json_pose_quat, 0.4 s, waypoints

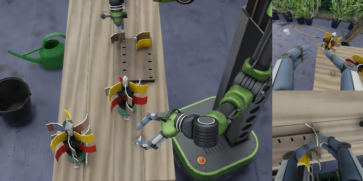R 396 -447 101, -11 -8 -99, -36 -93 12, 17, tips 0 -18 145, 12 16 147, -12 17 146. L 622 302 424, 78 -28 -56, -34 -94 0, 40, tips 0 29 145, 12 -28 147, -12 -28 147. Base. Camera 873 844 1543, -23 -52 -82, -91 41 -1
{"right": {"position": [0.396, -0.447, 0.101], "rotation": [0.051, 0.980, -0.187, -0.047], "gripper": 0.017, "thumb": [0.000, -0.018, 0.145], "index": [0.012, 0.016, 0.147], "middle": [-0.012, 0.017, 0.146]}, "left": {"position": [0.622, 0.302, 0.424], "rotation": [0.081, 0.871, -0.152, 0.461], "gripper": 0.040, "thumb": [0.000, 0.029, 0.145], "index": [0.012, -0.028, 0.147], "middle": [-0.012, -0.028, 0.147]}, "base": [0.000, 0.000, 0.000]}

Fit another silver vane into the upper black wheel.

{"right": {"position": [0.396, -0.447, 0.077], "rotation": [0.047, 0.979, -0.192, -0.046], "gripper": 0.006, "thumb": [0.000, -0.012, 0.146], "index": [0.012, 0.009, 0.147], "middle": [-0.012, 0.011, 0.147]}, "left": {"position": [0.623, 0.302, 0.424], "rotation": [0.084, 0.871, -0.152, 0.460], "thumb": [0.000, 0.028, 0.145]}}
